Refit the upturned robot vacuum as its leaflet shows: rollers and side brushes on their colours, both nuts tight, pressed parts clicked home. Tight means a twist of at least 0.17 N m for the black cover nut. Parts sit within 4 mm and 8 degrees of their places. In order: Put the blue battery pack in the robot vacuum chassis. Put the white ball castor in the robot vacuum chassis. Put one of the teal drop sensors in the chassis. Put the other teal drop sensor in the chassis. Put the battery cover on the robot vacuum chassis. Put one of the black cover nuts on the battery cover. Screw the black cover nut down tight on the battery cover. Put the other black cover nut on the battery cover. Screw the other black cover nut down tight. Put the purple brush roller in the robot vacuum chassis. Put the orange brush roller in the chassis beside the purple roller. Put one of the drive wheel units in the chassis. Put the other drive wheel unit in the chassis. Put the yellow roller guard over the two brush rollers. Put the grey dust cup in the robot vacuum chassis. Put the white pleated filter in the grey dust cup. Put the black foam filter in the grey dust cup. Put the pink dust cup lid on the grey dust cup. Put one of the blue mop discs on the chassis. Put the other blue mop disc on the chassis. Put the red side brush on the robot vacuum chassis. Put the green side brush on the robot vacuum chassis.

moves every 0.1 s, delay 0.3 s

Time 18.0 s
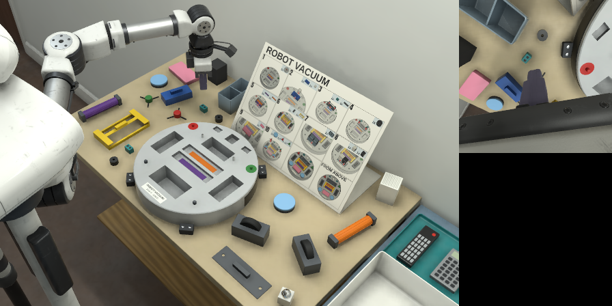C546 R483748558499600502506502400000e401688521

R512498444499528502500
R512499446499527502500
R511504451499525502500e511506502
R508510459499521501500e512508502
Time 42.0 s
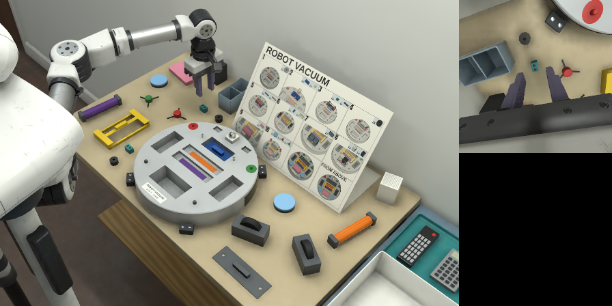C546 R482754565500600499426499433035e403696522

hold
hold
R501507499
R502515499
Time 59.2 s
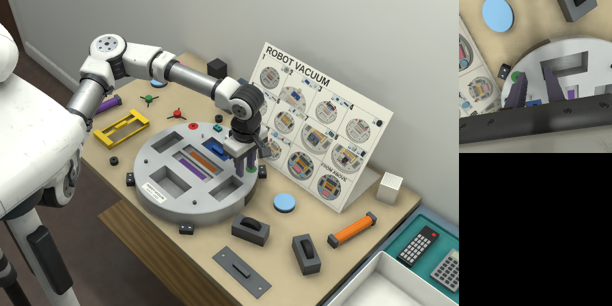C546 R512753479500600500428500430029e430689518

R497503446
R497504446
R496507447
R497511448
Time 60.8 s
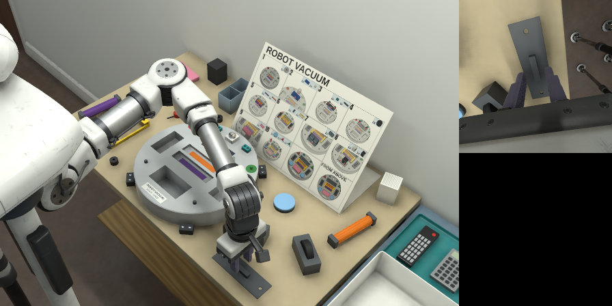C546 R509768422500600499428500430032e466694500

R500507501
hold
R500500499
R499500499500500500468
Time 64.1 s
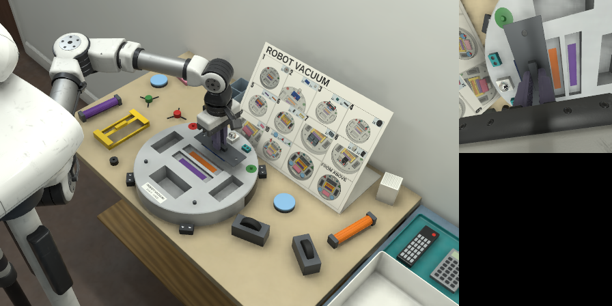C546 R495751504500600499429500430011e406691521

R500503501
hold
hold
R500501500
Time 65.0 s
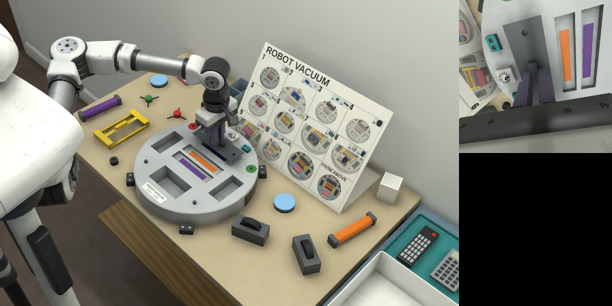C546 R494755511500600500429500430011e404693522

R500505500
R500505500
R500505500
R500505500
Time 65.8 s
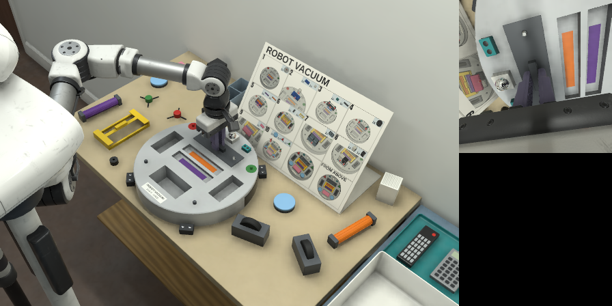C546 R494760511500600500429500430011e404695522

hold
hold
R499500500500500500510
R499500500500500500506
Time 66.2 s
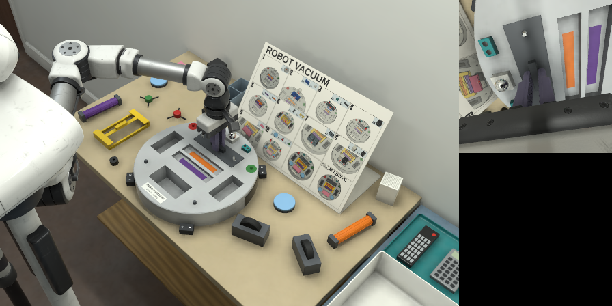C546 R494760511500600499429500429011e405696522

R500500500
hold
hold
hold
R500498500
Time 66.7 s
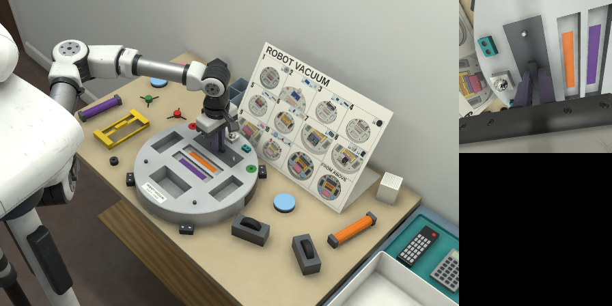C546 R494760511500600499429500429018e404696522

R500487500
R500476501500499500503
R498474508500490500500
R497479515500481500507
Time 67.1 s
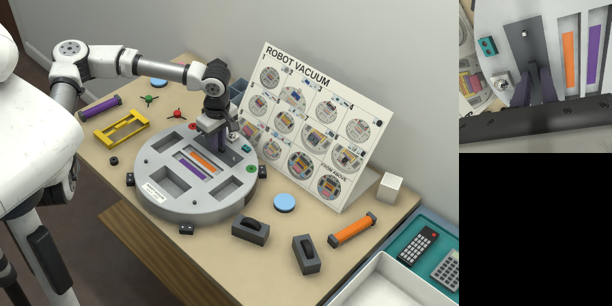C546 R494760511500600499429500429017e404695522

R496489520500476501500
R496498522500473501505
R496503523500472500500
R495503523500472500504
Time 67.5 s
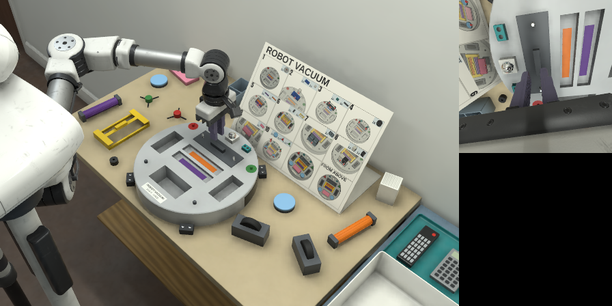C546 R493750514500600499440500420022e403690521

R495502522500472500500
R495502522501473500504
R495502523501473500500
R496502523500472500503
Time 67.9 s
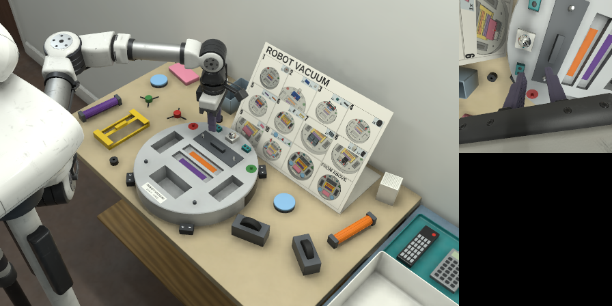C546 R491751524500600499477499403031e401689521

R496503522500472500500
R496503522500473500503
R497504522501473500500
R499506522501472500500
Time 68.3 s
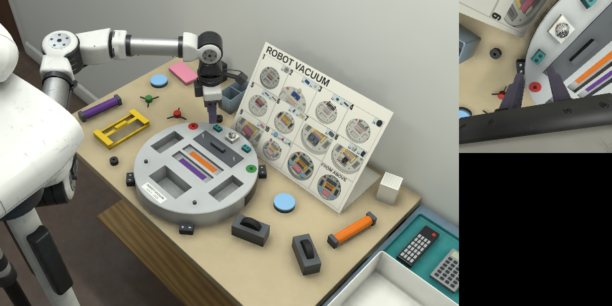C546 R489751534499600499519499402038e400688521

R502508521500472500500
R504510520500473499500
R508513520501473499500
R510515519501473500503
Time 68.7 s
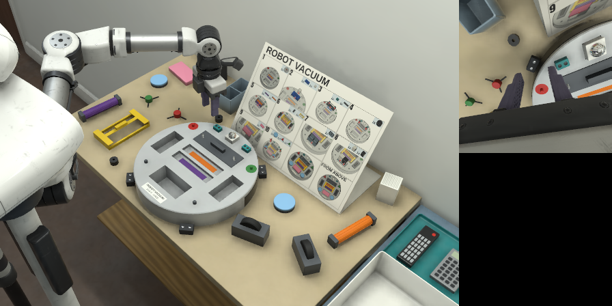C546 R487753543499600499557500418041e401688521

R511518517500475500500
R510520515500479500500
R506520510501486500500
R503517505501493500500
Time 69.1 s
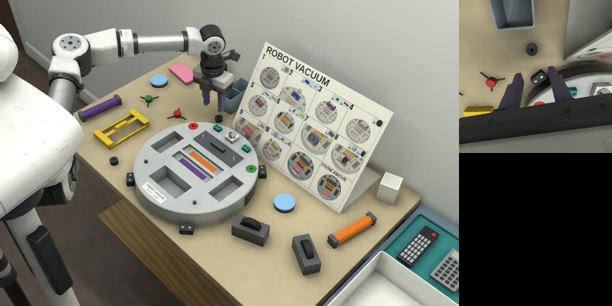C546 R490759552500600499586500448041e406691521

R501511501
hold
hold
hold
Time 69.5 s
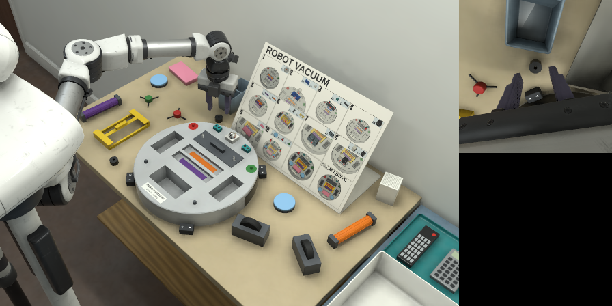C546 R493767556499600499595500469044e411695522

hold
R500508500
R499516500
R499518500500500499500
R499515500500499499468
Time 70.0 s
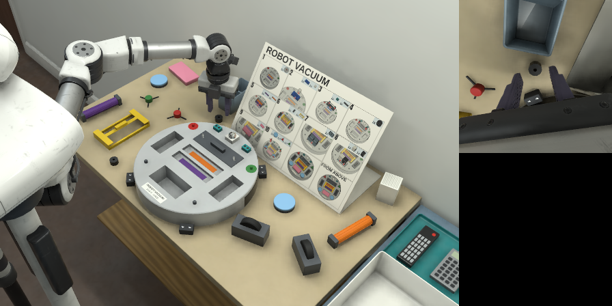C546 R493768556500600500595500469044e411696522

R500508500
hold
R500500500
hold
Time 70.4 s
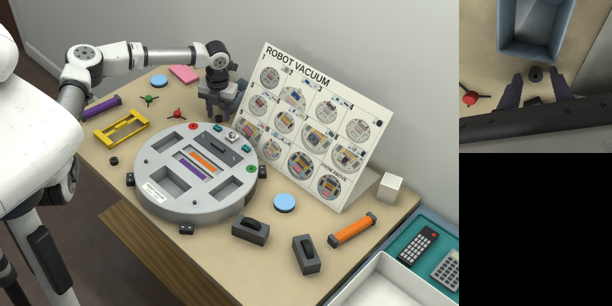C546 R493775556501600500595499469044e411699522

hold
R500498500
R500488500e499496500
R500475499e496489499
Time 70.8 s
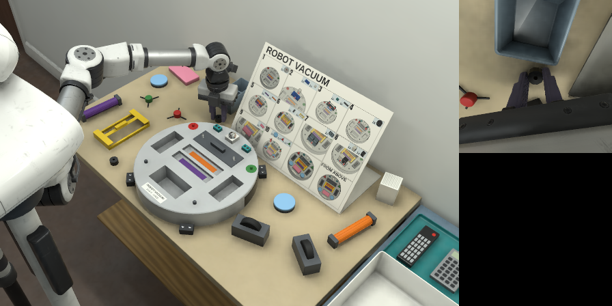C546 R493775556501600500595499470024e411700522

R498462493501498500500e494481499
R495456485500494500500
R491462472500489500500
R487472460499485501500
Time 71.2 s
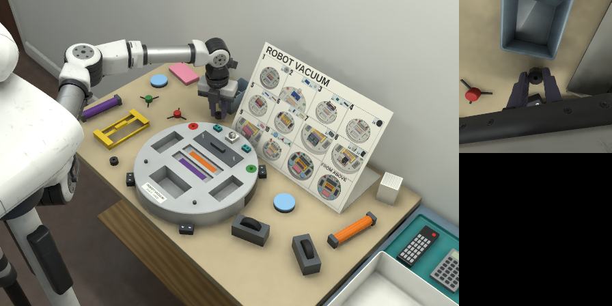C546 R493770556501600500595499470024e410697522

R485481453499482501500
R485488452499480500500
R486496455499482500500
R488503462499485500500
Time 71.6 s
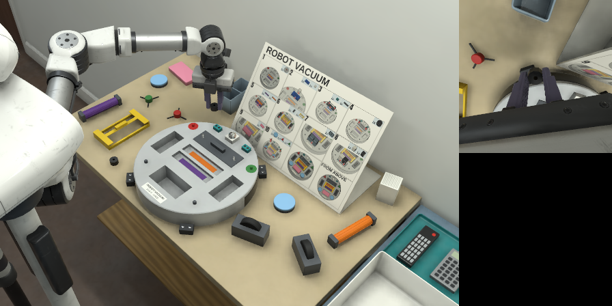C546 R490754545501600501599500484023e403687520

R492509474499489500500
R496512486499494500500
R498509495
hold
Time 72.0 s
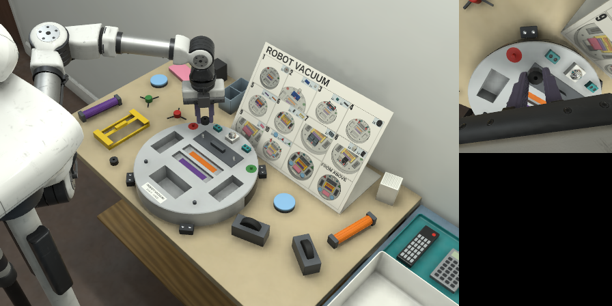C546 R484751526500600501599500510023e395681518

hold
hold
R500501500
R500503500
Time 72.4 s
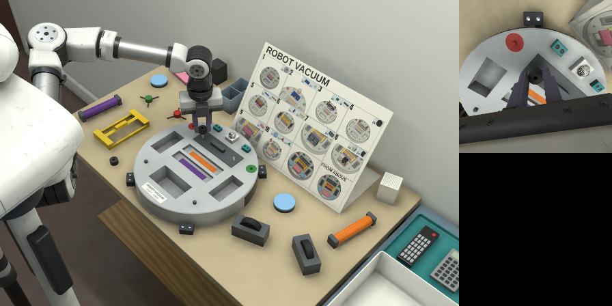C546 R483755522500600500599500516024e394681518

R500504500
R500504500
R500504500
R500505500
R500505500
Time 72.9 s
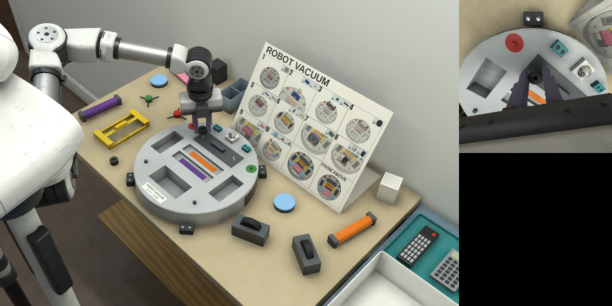C546 R483756522500600500599500516024e394682518

R500505500
R500504500
R500504500
R500504500
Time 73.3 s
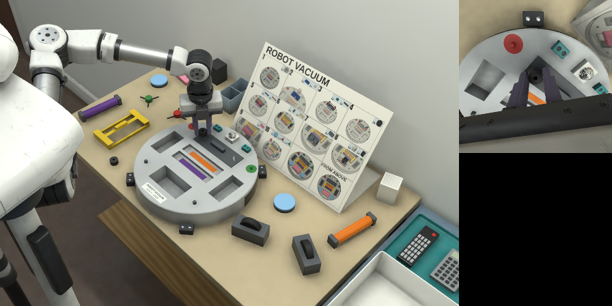C546 R483758522500600500599500516024e394683519

hold
hold
R500503500500523500500
R500503500500546500500
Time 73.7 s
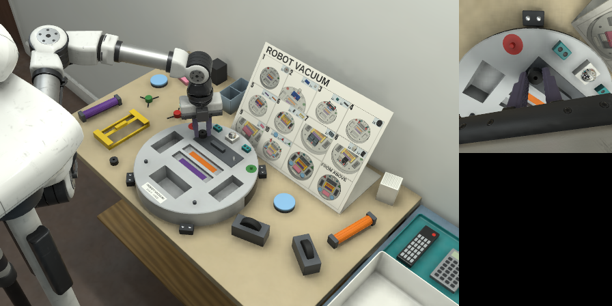C546 R483759522500600500599500516023e394684519

R500503500500555500500
R500503500500556500500
R500503500500557500500e498512502
R500502500500557500500
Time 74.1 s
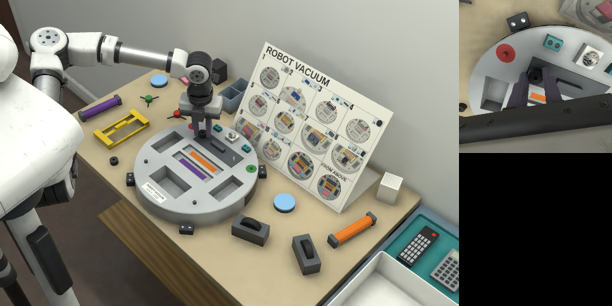C546 R483759522500600500596500473023e394685519

R500502500500556500500
R500502500501556500500
R500502500501557500500
R499502500500557500500
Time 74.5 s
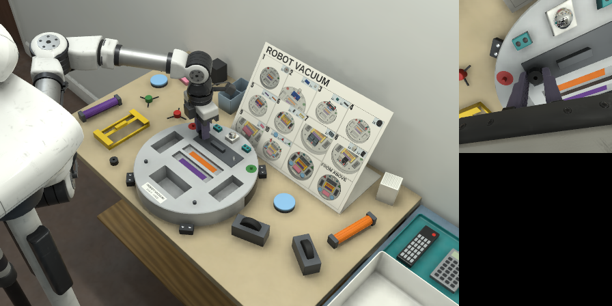C546 R483759522501600499545499410023e393689520

R499502500500556500500
R500502500501556500500
R500502500501556500500
R500502501501556500500
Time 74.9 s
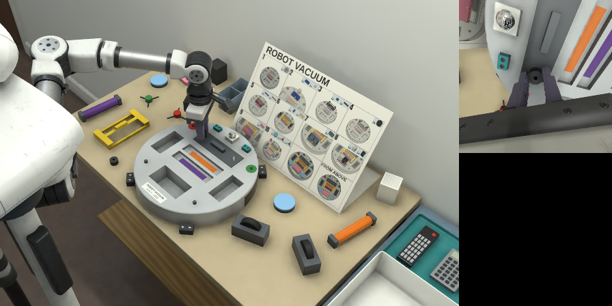C546 R483759522501600499464500407023e393692520

R500502501501557500500
R500502501501557500500
R500502501501556500500e501509501
R500502501501553500500
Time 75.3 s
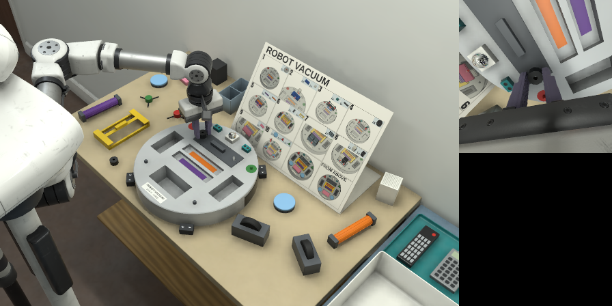C546 R483759522501600499407500464023e392694520

R500502501500541500500
R500502501500528500500
R500502501500521500500
R500502501500519500500
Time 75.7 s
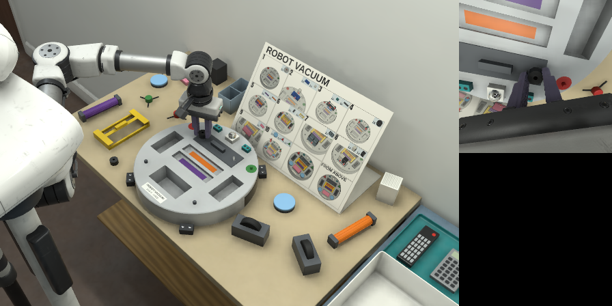C546 R483759522500600499409501541023e393697521

R500502501500518500500
R500502501500521500500
R500502501501534500500
R500502501501544500500
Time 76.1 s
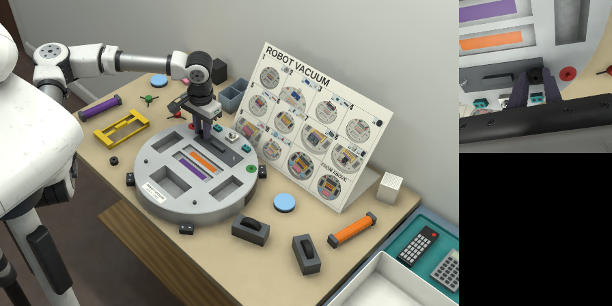C546 R483759522500600499426501567023e393697521

R500502500500532500500
hold
hold
R500502500500501500500
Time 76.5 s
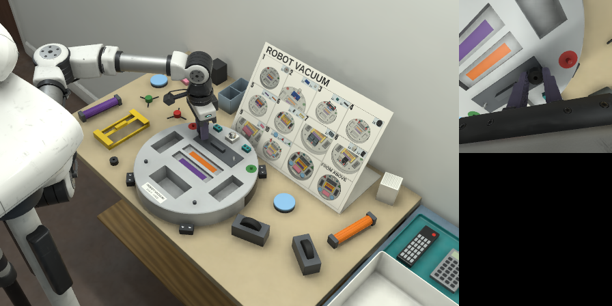C546 R483759522500600499467501594023e393698521

hold
hold
R500501500500500500510
R500501500500496500509
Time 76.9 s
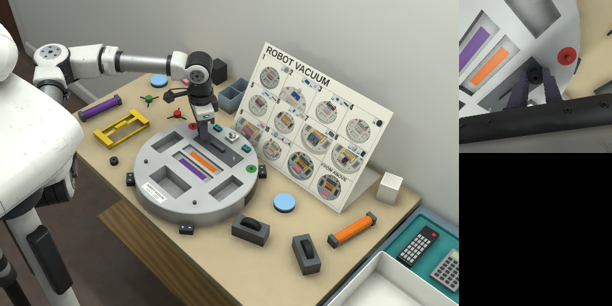C546 R483759522500600499472501596023e393698521

R500501500500477500500
R500501500500456500500
R500501500500445500500
R500500500500443500500
R500499500500443500500
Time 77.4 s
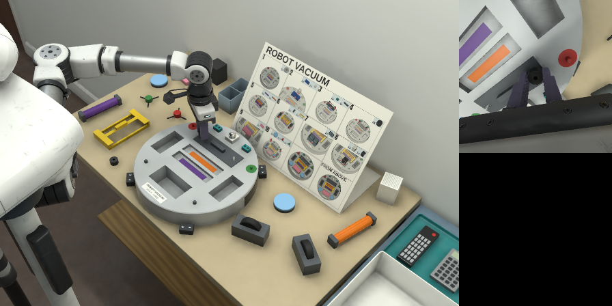C546 R483759522500600499458501591024e393697521

R500499500500444499500e500500500
R500500501500444499500
R500500500499443499500
R500500500499443500500
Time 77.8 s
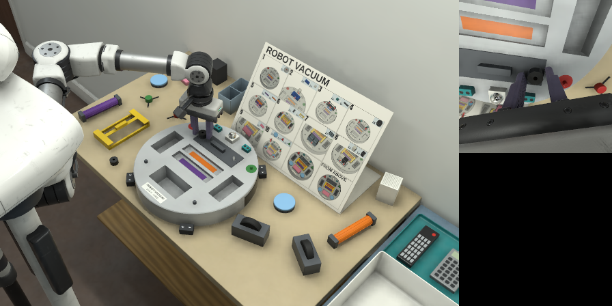C546 R483759522500600499405500530032e393695521

R500500500500444500500
R500500500500444500500
R500500500500443500500
R500500500500443500500
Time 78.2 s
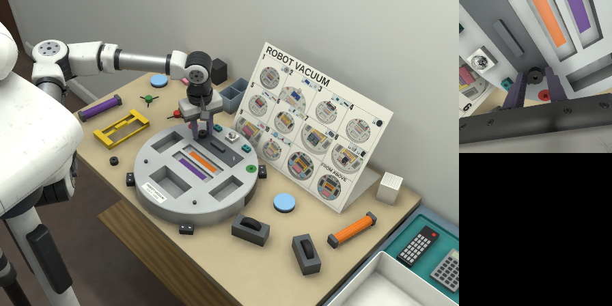C546 R483759522501600499414500449032e392694521

R500500500500444500500
R500500500500444500500
R500500500500443499500
R500500500500443499500
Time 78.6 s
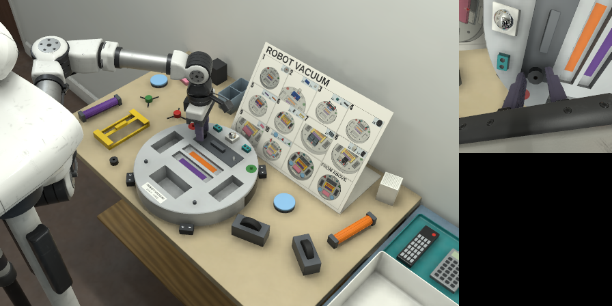C546 R483759522500600500481500402032e393692520

R500500500500444500500
R501500500500444500500
R500500500499443500500
R499500500499443500500
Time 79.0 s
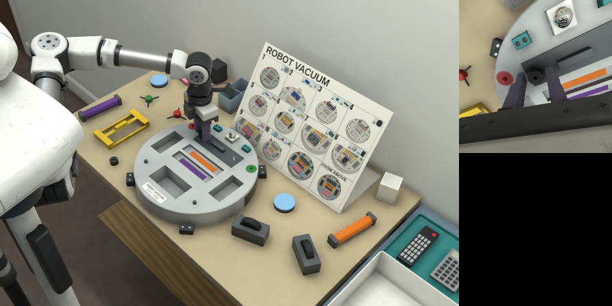C546 R482759522500600500561500421032e393688520

R500500500500444500500
R501500500500444500500
R500500500500444500500
R500500500500443500500
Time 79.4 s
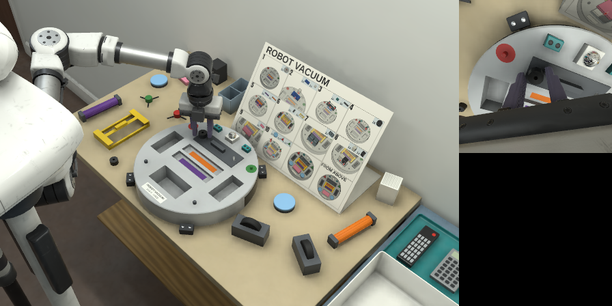C546 R482759522500600499600500494032e394685519

R500500500500447500479
R500500500500467500500
R500501500500488500500
hold
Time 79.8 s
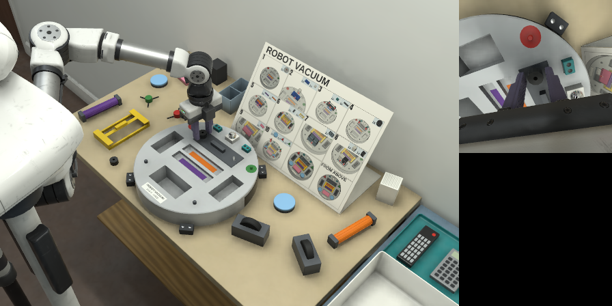C546 R483759522500600499571501570032e395680518

hold
hold
hold
R500501500500524500500e498508501
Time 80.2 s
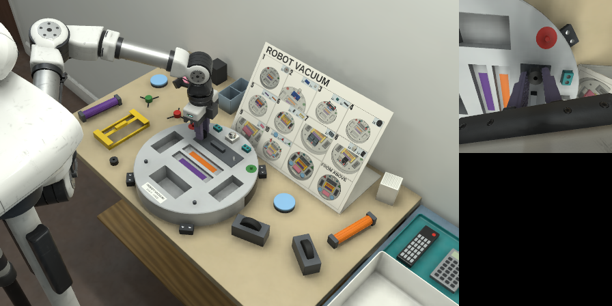C546 R483759522500600499547501588022e395678518

R500501500500547500500
R500501500500556500500
R500501500500557500500
R500501500500557500500
R500501500500556500500
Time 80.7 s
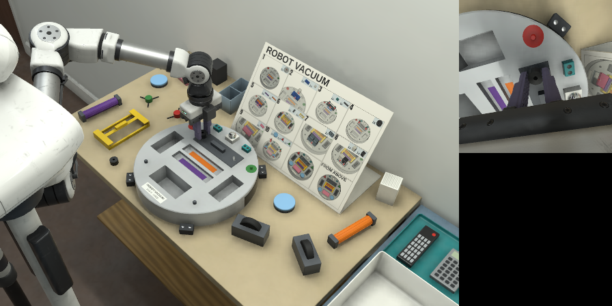C546 R483759522500600499581500559022e395681518

R500501500500556500500
R500501500500557500500
R500500500501557500500
R500500500501556500500
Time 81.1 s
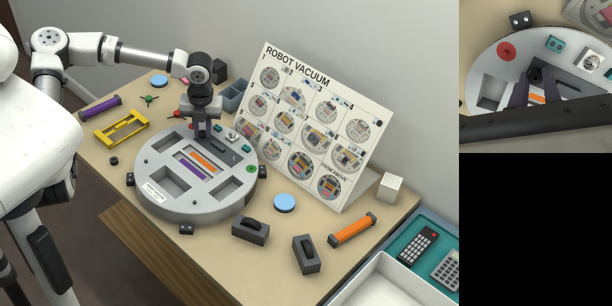C546 R483759522500600499598500479022e394685519

R500500500500556500500
R500500500500556500500e499512502
R500500500500557500500
R500500500500557500500
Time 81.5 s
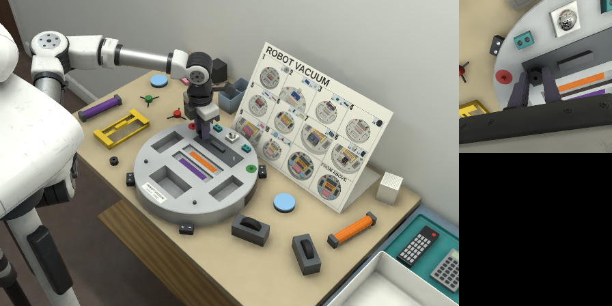C546 R483759522500600500549500413022e393688520

R500500500500556500500
R500500500500556500500
R500500500500557500500
R500500500500557500500
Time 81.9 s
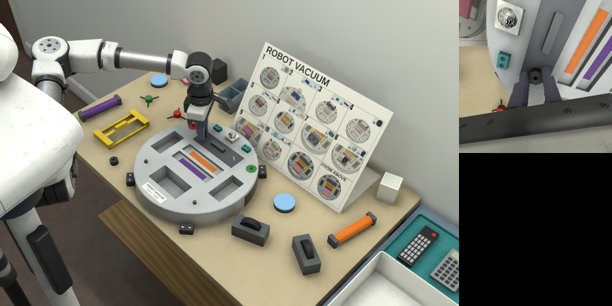C546 R483759522500600499467499405022e393692520

R500500500500556500500
R500500500500556500500
R500500500500556500500
R500500501500557499500
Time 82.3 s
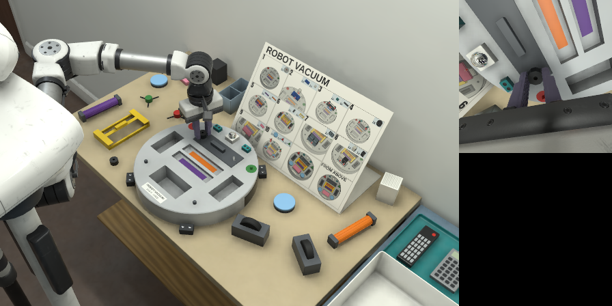C546 R483759522500600499408500462022e393694521

R500500500500557499500
R500500500501556500500
R500500500500556500500
R500500500500553500500
